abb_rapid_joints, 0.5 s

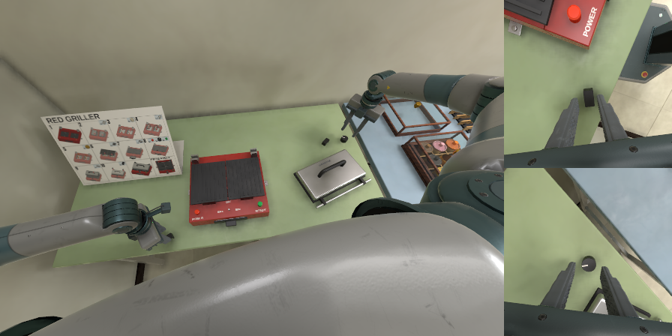R joints 62 68 -92 71 -91 60 -115, 534 -642 70, 1 0 -100, -88 -47 -1, 46. L joints 53 52 -101 132 45 -78 15, 338 235 54, 0 0 -100, -95 -31 0, 34. Torso joints 931. Base. Camera 117 -22 778, 46 -15 -87, -32 -95 0
T_ROB_R: MoveAbsJ [61.9,68.5,-91.6,71.3,-91.0,59.9,-114.7], vmax, fine, tool0;
T_ROB_R: g_MoveTo 45.9;
T_ROB_L: MoveAbsJ [53.1,52.3,-101.1,131.9,45.2,-77.5,14.9], vmax, fine, tool0;
T_ROB_L: g_MoveTo 33.8;
Set_torso [931.2];
Set_base [0.0,0.0,0.0];

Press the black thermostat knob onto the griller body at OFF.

T_ROB_R: MoveAbsJ [60.1,67.3,-91.7,69.8,-90.8,58.0,-115.1], vmax, fine, tool0;
